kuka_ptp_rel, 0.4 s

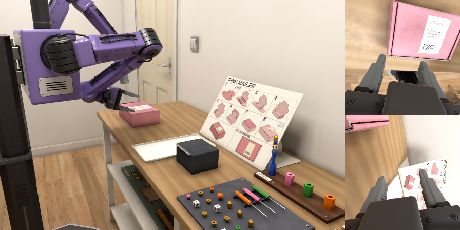R joints 100 4 49 135 -92 -151 118, 383 -53 155, 94 -9 -34, 34 -3 94, 60. L joints 154 8 -4 114 23 -44 -11, 470 254 198, 6 -21 -97, -11 -97 21, 60. Torso joints 781. Base. Camera -116 -1160 474, 51 80 -30, 84 -54 0

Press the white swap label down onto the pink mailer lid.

R: PTP_REL {A1 -0.10, A2 -0.05, A3 -0.10, A4 -0.08, A5 -0.10, A6 0.01, A7 0.04}
L: PTP_REL {A1 0.05, A2 -0.30, A3 -0.74, A4 -0.50, A5 0.77, A6 -1.17, A7 -0.50}
